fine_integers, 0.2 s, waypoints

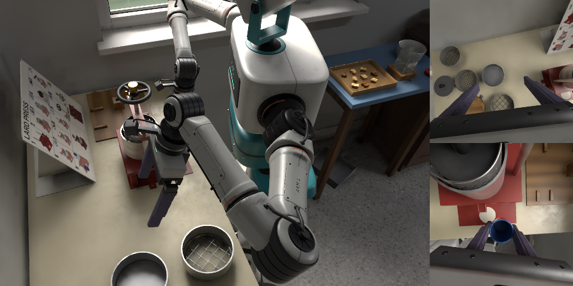R 305 -164 78, 14 0 -99, 8 -100 1, 57. L 369 308 312, 34 7 -94, 21 -98 0, 128. Base. Camera 284 798 997, -8 -69 -72, -100 8 4
30522,-16431,7819,31306,1232,2133,5692,36888,30835,31244,-30415,-3210,-5391,12800,0,0,0

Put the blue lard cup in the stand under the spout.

29632,-12846,5749,31297,3820,2186,4898,36882,30874,31187,-30432,-3209,-5386,12800,-2,6,-1
